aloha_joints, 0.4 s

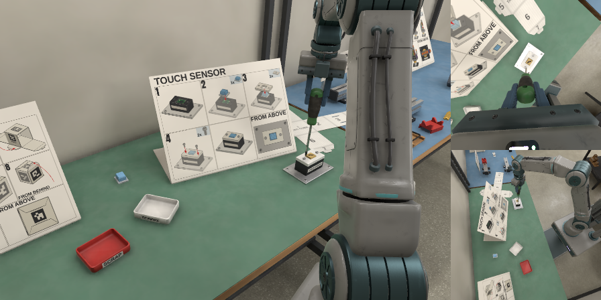R joints 54 28 -5 82 3 70 6, 362 -461 237, 1 2 -100, -91 -41 -1, 31. Torso joints 460. Base. Camera 29 374 636, 50 -67 -54, -79 -61 2
[0.936, 0.492, -0.087, 1.437, 0.058, 1.225, 0.112, 0.28, 0.460, 0.000, 0.000, 0.000]

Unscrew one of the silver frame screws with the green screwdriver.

[0.809, 0.497, -0.279, 1.440, 0.159, 1.228, 0.928, 0.24, 0.460, 0.000, 0.000, 0.000]
